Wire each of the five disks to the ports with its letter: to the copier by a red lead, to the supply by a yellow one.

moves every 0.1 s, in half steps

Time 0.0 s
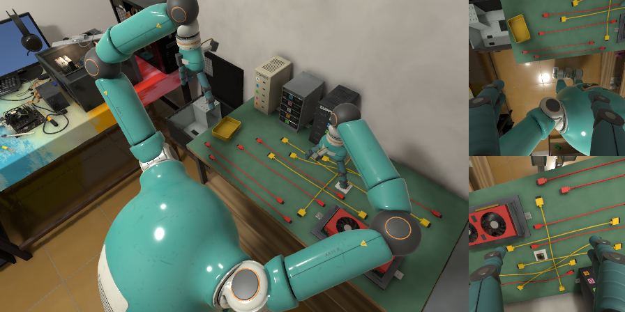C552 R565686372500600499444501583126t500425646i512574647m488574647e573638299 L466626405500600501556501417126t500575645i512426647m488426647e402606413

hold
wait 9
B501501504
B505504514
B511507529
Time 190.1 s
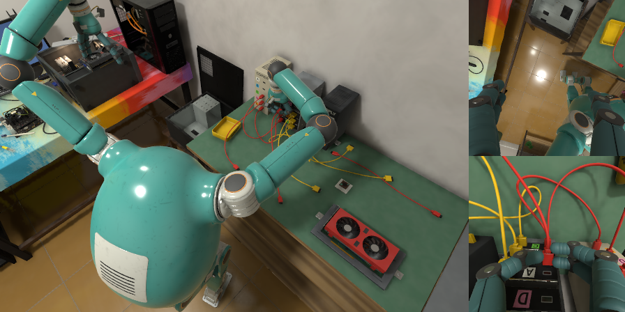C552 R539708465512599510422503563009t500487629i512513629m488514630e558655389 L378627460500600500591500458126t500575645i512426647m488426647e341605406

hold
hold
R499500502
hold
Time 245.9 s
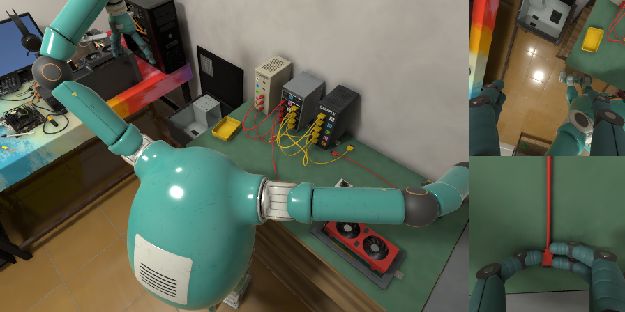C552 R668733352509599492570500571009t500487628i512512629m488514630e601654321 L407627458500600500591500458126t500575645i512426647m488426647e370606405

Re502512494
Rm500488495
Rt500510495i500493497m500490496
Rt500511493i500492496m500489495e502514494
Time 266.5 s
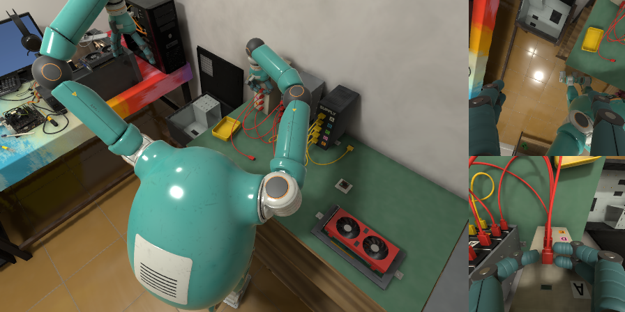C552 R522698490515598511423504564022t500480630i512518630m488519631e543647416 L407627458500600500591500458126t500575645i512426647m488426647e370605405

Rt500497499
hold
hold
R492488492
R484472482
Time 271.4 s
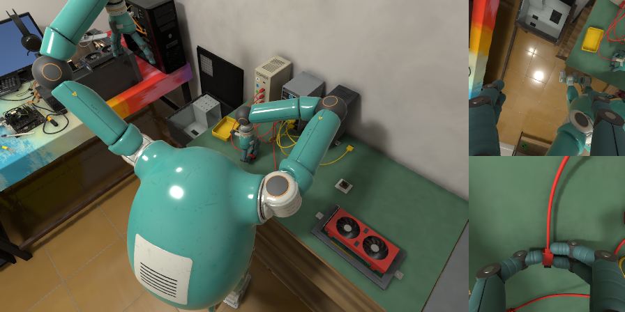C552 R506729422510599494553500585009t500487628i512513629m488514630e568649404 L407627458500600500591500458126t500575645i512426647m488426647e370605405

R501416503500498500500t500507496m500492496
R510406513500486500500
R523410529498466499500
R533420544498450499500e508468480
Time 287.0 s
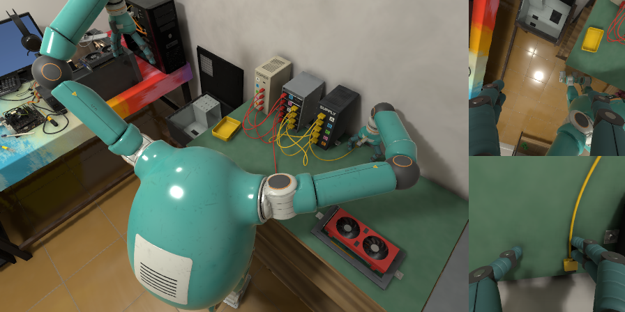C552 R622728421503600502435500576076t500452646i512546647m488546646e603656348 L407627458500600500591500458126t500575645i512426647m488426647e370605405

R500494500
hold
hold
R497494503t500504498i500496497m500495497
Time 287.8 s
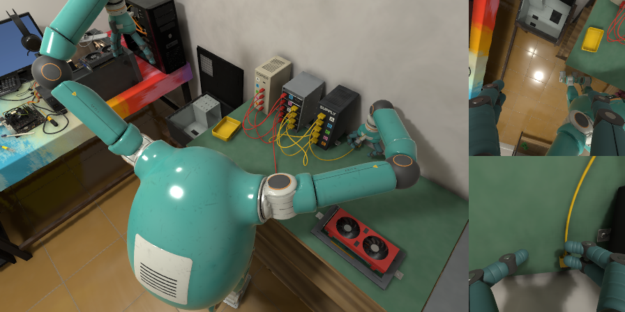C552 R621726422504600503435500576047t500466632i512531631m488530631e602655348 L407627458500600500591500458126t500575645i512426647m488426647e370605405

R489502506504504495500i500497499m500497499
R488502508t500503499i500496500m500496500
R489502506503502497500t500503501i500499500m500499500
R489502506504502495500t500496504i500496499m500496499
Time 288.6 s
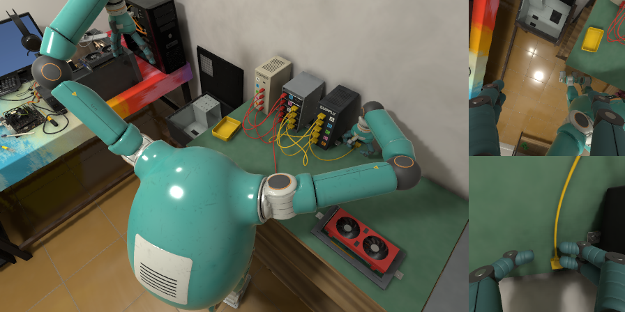C552 R617726424509599507438500578034t500474630i512525631m488525631e602655347 L407627458500600500591500458126t500575645i512426647m488426647e370605405

hold
hold
R482500482
R462502462
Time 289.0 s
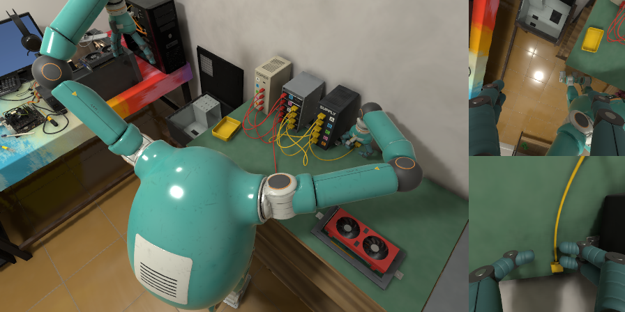C552 R614726421510599507438501578034t500474630i512525631m488525631e603655345 L407627458500600500591500458126t500575645i512426647m488426647e370605405

R447500445
R439500440500498500500
R436502445500492500500
R446504462500486500500
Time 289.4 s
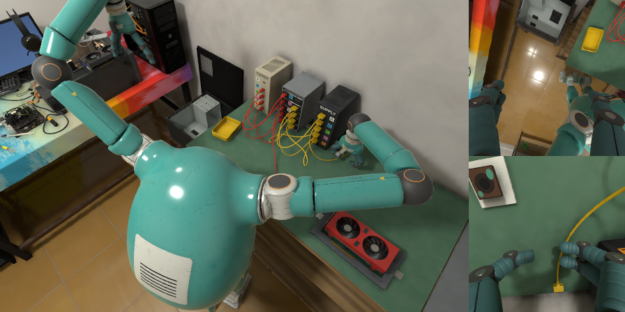C552 R601726409510599508435501576034t500474630i512525631m488525631e602651333 L407627458500600500591500458126t500575645i512426647m488426647e370605405

R492504508499486502500
R539504551501490503500e504506543
R562502569
R566498571500498500500
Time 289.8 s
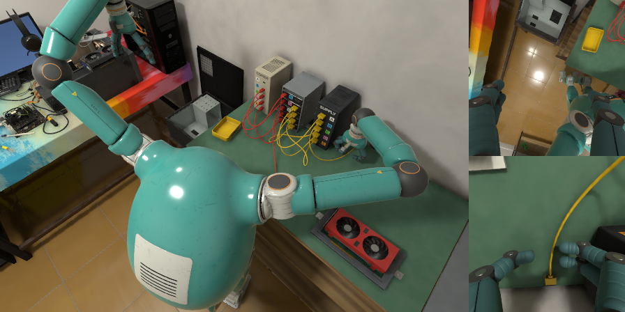C552 R609727420508599509430500572034t500474630i512525631m488525631e602652340 L407627458500600500591500458126t500575645i512426647m488426647e370605405

R564500564
R560500560
R547500548
R535500536
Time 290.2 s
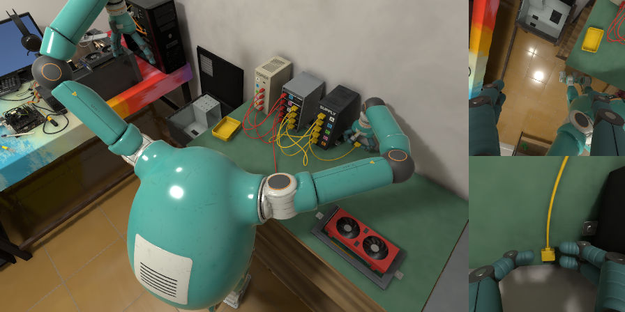C552 R620727431508599508430500571034t500474630i512525631m488525631e602657354 L407627458500600500591501458126t500575645i512426647m488426647e370605405

R520498519
hold
hold
hold
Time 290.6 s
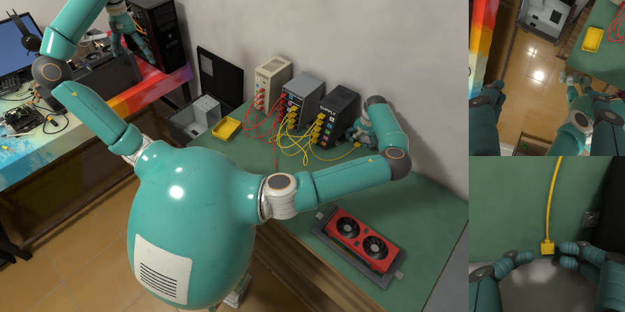C552 R622727433508599509430500571034t500474630i512525631m488525631e601658356 L407627458500600500591500458126t500575645i512426647m488426647e370605405

R486502486
R473502471
R462500460
R456500455
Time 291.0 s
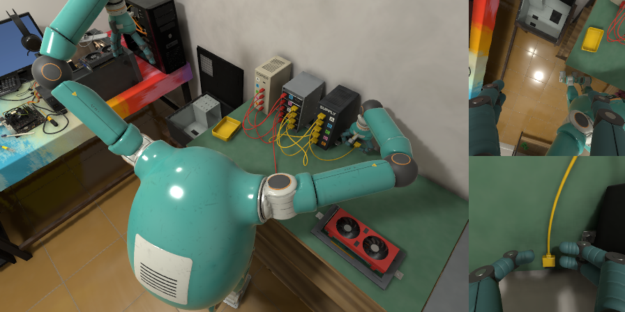C552 R616727427509599509430500571034t500474630i512525631m488525631e602656350 L407627458500600500591500458126t500575645i512426647m488426647e370605405

R455500453
R455500453
R454502455
R454502455
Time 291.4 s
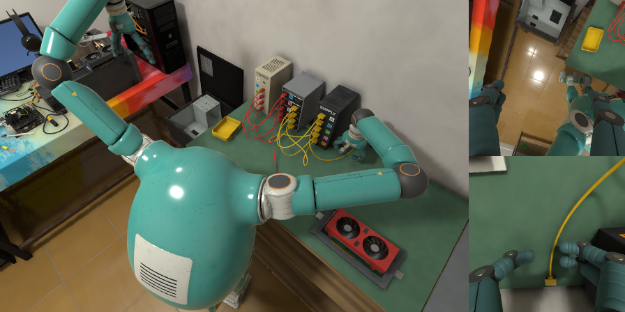C552 R606727416509599509430500571034t500474630i512525631m488525631e603653339 L407627458500600500591500458126t500575645i512426647m488426647e370605405

R455504453
R459506459
R488510486500498500500
R521514517e501500518
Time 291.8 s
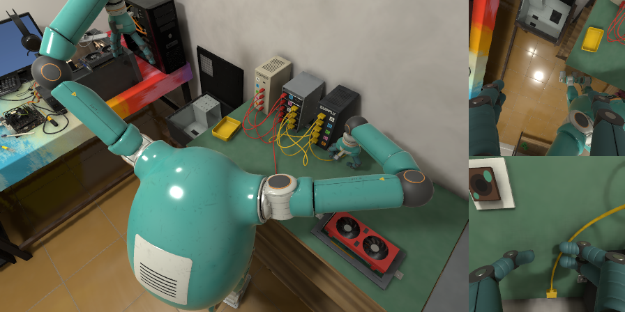C552 R600729411509599509429500571034t500474630i512525631m488525631e602652333 L407627458500600500591500458126t500575645i512426647m488426647e370605405

R538512538
R543502546
R546500545
R548500546
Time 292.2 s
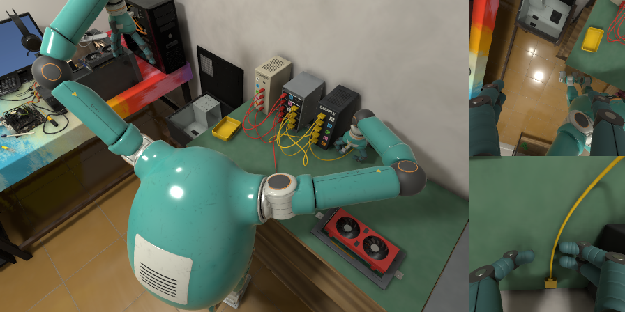C552 R610730421509599509429500571034t500474630i512525631m488525631e603654342 L407627458500600500591500458126t500575645i512426647m488426647e370605405

R547500548
R545500547
R544500545
R539502540
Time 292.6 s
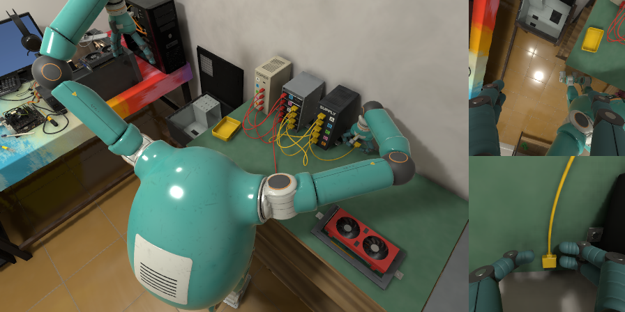C552 R620730431508599509429500571034t500474630i512525631m488525631e602657352 L407627458500600500591500458126t500575645i512426647m488426647e370605405

R526512526
R512522512
R505520504
R501514503
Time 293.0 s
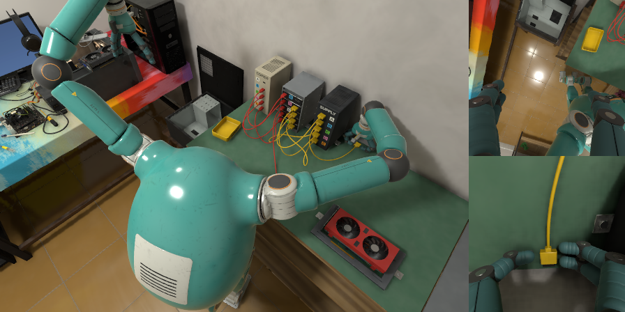C552 R623733434509599509429500571033t500474630i512524629m488525631e602660357 L407626458500600501591500458126t500575645i512426647m488426647e370605405

R502512501
hold
Rt500507500i500493502m500492500
R501510498t500510500i500490502m500488500
Ri500490502m500488500
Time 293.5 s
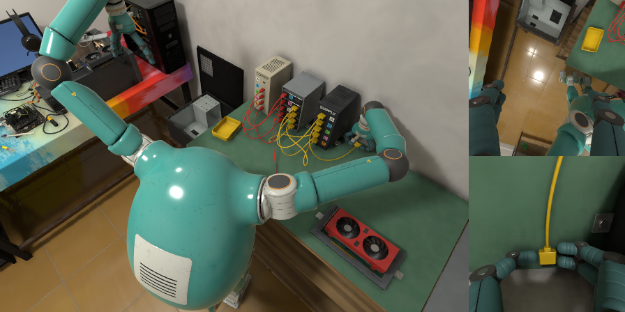C552 R623733434509599509429499571023t500479629i512519629m488520631e601660357 L406627458500600500591500458126t500575645i512426647m488426647e370605405

Rt500508501i500491502m500495500
Rt500499498i500501500m500497497
Rt500504496i500500499m500493495
Rt500507494i500497497m500489493
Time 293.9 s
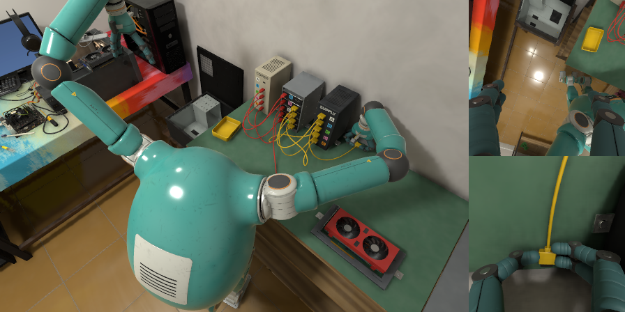C552 R623734434509599509429500571017t500481628i512514628m488517630e601661357 L407627458500600500591500458126t500575645i512426647m488426647e370605405

Rm500490495
Rt500511495i500494499m500487495
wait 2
Rm500486494
hold
R501504498
R503498499
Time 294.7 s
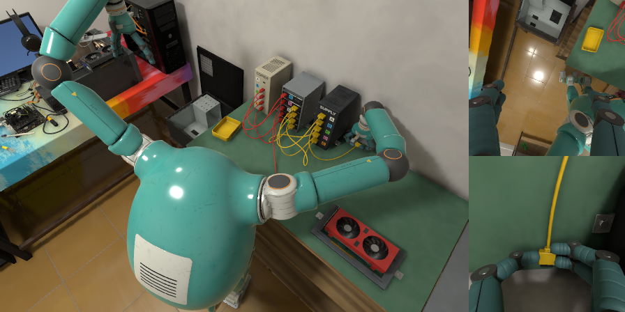C552 R623733434509599509429500571016t500482628i512513628m488517631e601661357 L407627458500600500591500458126t500575645i512426647m488426647e370605405

R500486496501500498500
R496472488t500510495i500497499m500488494
R489452474t500507497i500499500m500490495
R480434459e502462453
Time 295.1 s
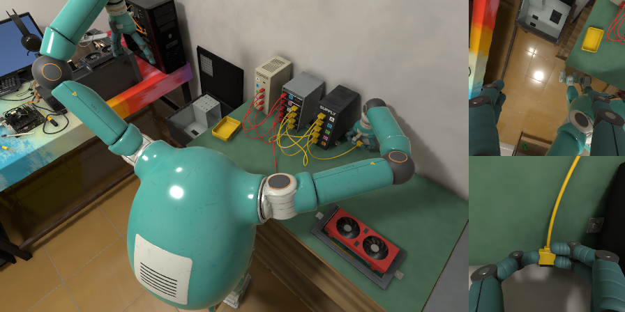C552 R621726430510599510429500571016t500482629i512513629m488517631e602658353 L407627458500600500591500458126t500575645i512426647m488426647e370605405

R471422451e500454444
R463422448i500498499
R456424449t500509496i500497499m500489495
R452426449t500510495i500496498m500488494
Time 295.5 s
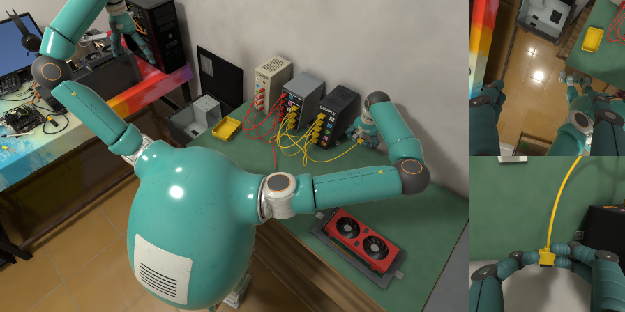C552 R613708419510599510429500571016t500482629i512513629m488517631e602649340 L407627458500600500591500458126t500575645i512426647m488426647e370605405

R449426451t500511494i500495498m500487493
R447426452
R447424456t500513494i500494498m500485493
R444424463499498502500
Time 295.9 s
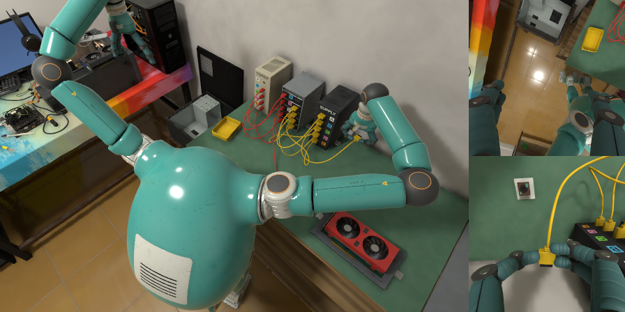C552 R601691408510599510429500571015t500482629i512512629m488517631e600644329 L407627458500600500591500458126t500575645i512426647m488426647e370605405

R434432486
R426446517499498502500
R421466543500496500500
R420484557500496500500t500511494i500495498m500486493e499488580
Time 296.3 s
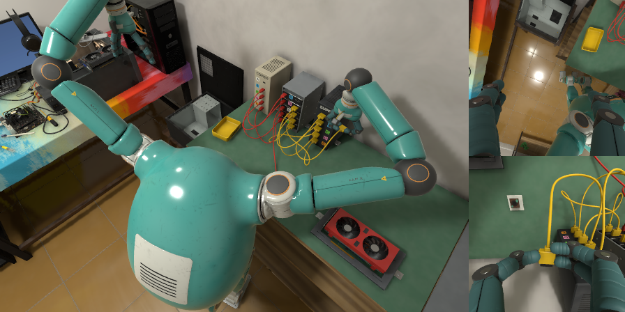C552 R584681413510599511428500569015t500482630i512512629m488517631e600642336 L407627458500600500591501458126t500575645i512426647m488426647e370605405

R421494564500496500500t500509495i500497499m500488494e493486588
R422498567500496500500
R422500567500494500500
R421500569
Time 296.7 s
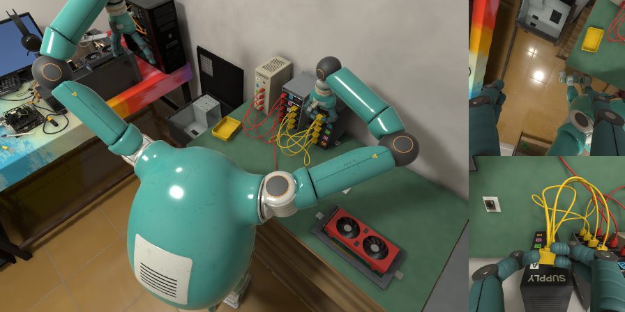C552 R567681428510599511425501566015t500482630i512512630m488517631e597640356 L407627458500600500591501458126t500575645i512426647m488426647e370605405

R422500567502496501500
R420502566502494501500e464490587
R423508565e459490583
R427516565501496498500
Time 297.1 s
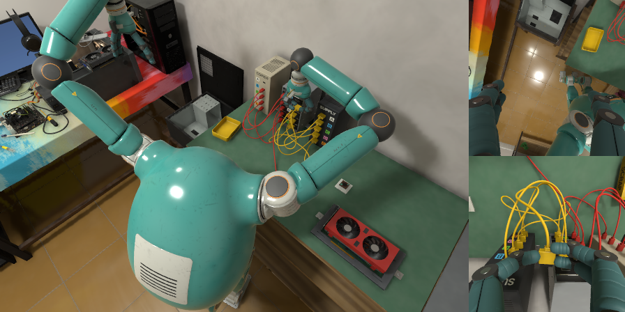C552 R550682443510599511423500564015t500482630i512512630m488517631e590638376 L407626458500600501591501458126t500575645i512426647m488426647e370605405

R451530560501496498500
R488544549
R515542537
R525522528
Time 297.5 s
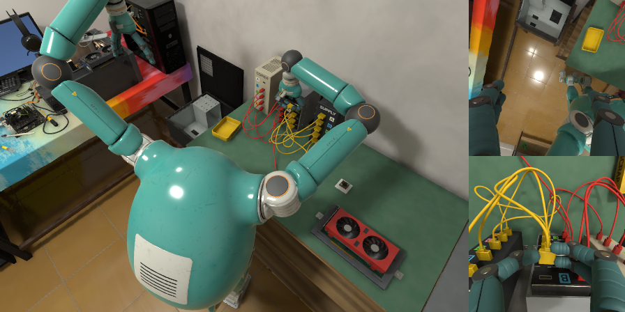C552 R548690453510599511422501563015t500482630i512512630m488517631e585642386 L407627458500600500591501458126t500575645i512426647m488426647e370605405

R519506517
R508500508
hold
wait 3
R500500500
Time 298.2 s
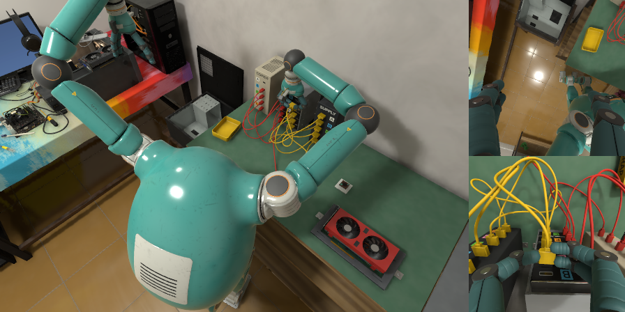C552 R549690454510599512422501563015t500482630i512512630m488517631e585643386 L407627458500600500591500458126t500575645i512426647m488426647e370605405

R505498504498498499500
R509496510496498500500
R509496510
R510498508
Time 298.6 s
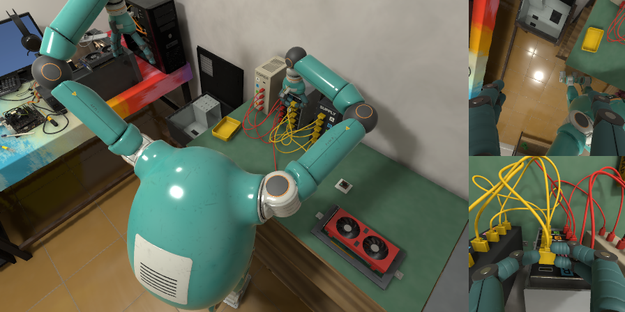C552 R551690456510599510422502562015t500482630i512512630m488517631e584643387 L407627458500600500591500458126t500575645i512426647m488426647e370605405

R510498508
R508500508
R508500508
R508500508i500495497m500487494
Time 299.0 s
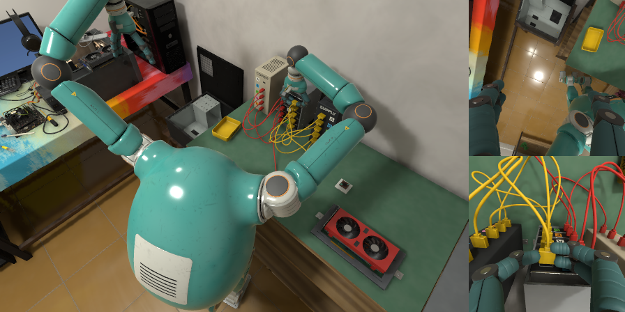C552 R552689457510599510422502562015t500482630i512512630m488517631e583643388 L407627458500600500591500458126t500575645i512426647m488426647e370605405

R506500507t500510494m500486493
Rt500512494i500494497m500485493
Rt500512493i500494497m500485492
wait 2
R510502508
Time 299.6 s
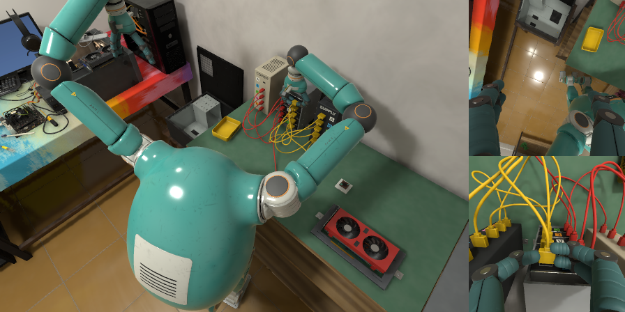C552 R552689458510599510422502562015t500482629i512512629m488517631e583643388 L407626458500600501591500458126t500575645i512426647m488426647e370605405

R514502512
R515500515
R516502518
R520502519i500492496m500486493
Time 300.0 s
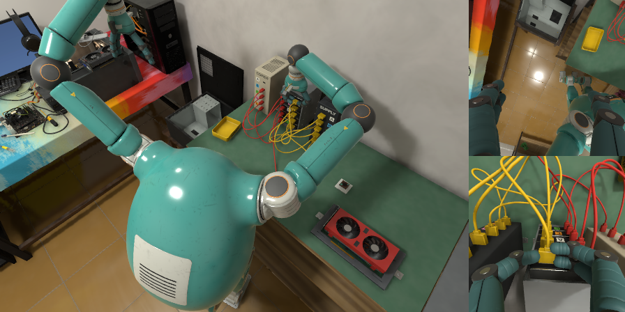C552 R553689459510599510421502562015t500482630i512512629m488517631e583644389 L406626457500600501591500458126t500575645i512426647m488426647e370605404

R520502519
hold
hold
R514502512
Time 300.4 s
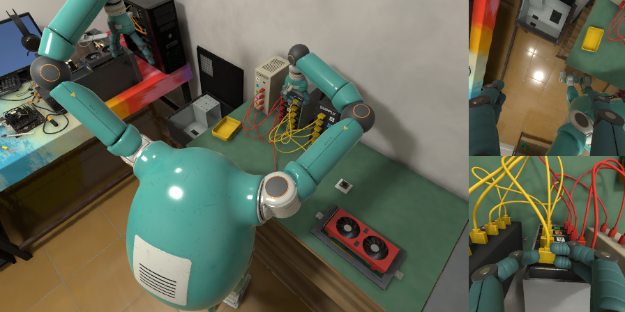C552 R553689459510599509421502561015t500482630i512512629m488516631e583644389 L406626457500600501591500458126t500575645i512426647m488426647e370605404

R510502508
R504502502
R501502498
R499502497
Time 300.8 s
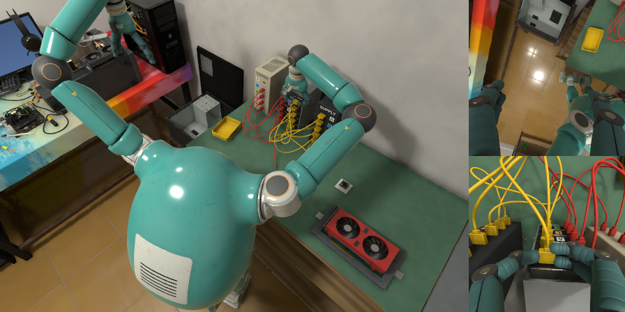C552 R553689459510599510422502562015t500482629i512512629m488517631e583644388 L407627458500600500591500458126t500575645i512426647m488426647e370605405

Re498492499
Rt500509495i500495498m500489495
Rm500488495
Rt500508496i500496498m500491496
Rt500503499i500499500m500497499
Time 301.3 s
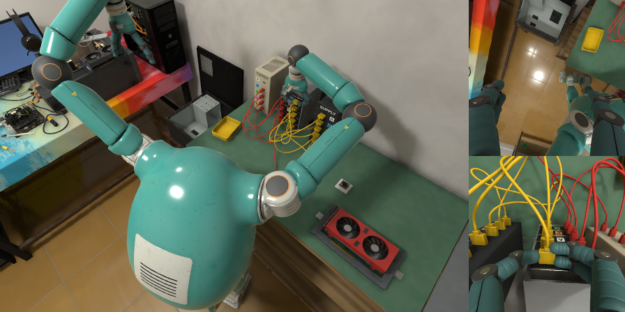C552 R553689458510599510422502562015t500482629i512512629m488517632e583643388 L407627458500600500591500458126t500575645i512426647m488426647e370605405

Rt500499500i500501500m500501500
Rt500498500i500502500m500502500
Rt500496500i500503500m500503500
Rt500496500i500504500m500504500
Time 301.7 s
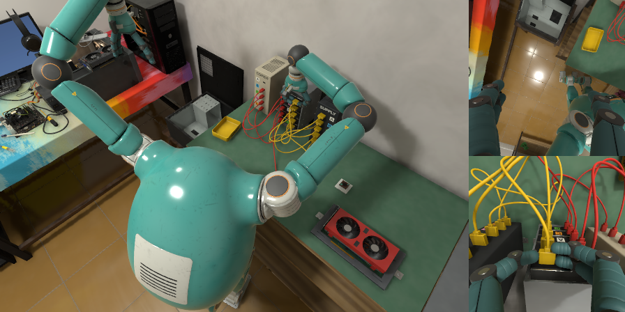C552 R553689458510599510422502562020t500479630i512514629m488519632e583643388 L407627458500600500591500458126t500575645i512426647m488426647e370605405

Rt500493500i500510501m500508499
Rt500495500m500506499
Rt500497500i500507501m500503499
hold
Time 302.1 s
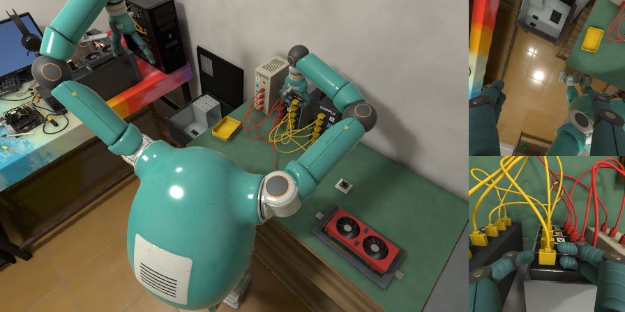C552 R553689458510599510422502562033t500474630i512523630m488525631e583643388 L407627458500600500591500458126t500575645i512426647m488426647e370605405

Ri500502500
hold
R498496499t500502500i500499500
R489482489t500505499i500497499m500498499
R480466474500502500500t500502500i500498500m500498500
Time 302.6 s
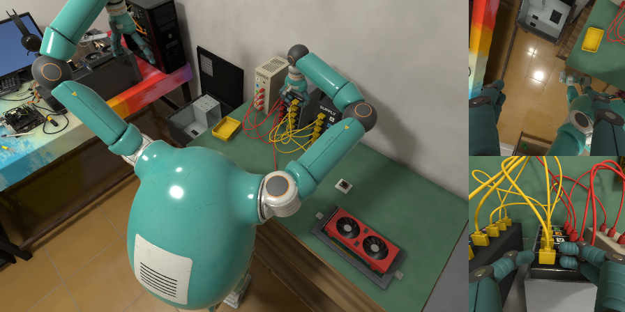C552 R552688457510599510422502562032t500475629i512524630m488525631e583642388 L407627458500600500591500458126t500575645i512426647m488426647e370605405

R483456452500518500500t500504498i500497499m500496499
R494456430499538502500t500499500i500500501m500500501
R514474419499556502500m500499500
R528492417497566501500
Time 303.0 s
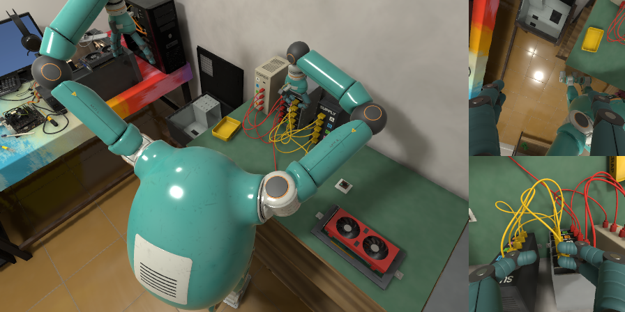C552 R551680446512599508436501577028t500477629i512522630m488523631e587638380 L407627458500600500591500458126t500575645i512426647m488426647e370605405

R535500417497570501500e529488436
R535502417499572502500
R537502416499572502500
R537502416499570502500
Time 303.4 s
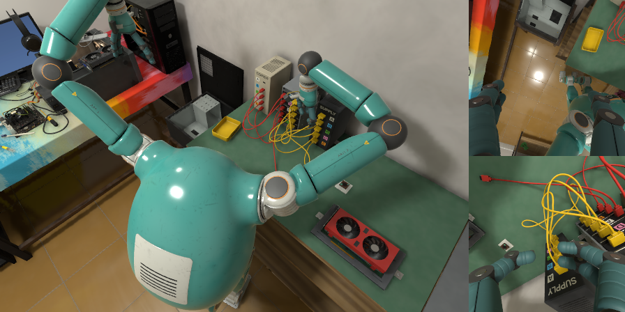C552 R559680425513599500491501600030t500476629i512523631m488523631e594636364 L407627458500600500591500458126t500575645i512426647m488426647e370606405

R537504418500570500500
R538508419500572500500
R538520419499572502500
R537534418499570502500
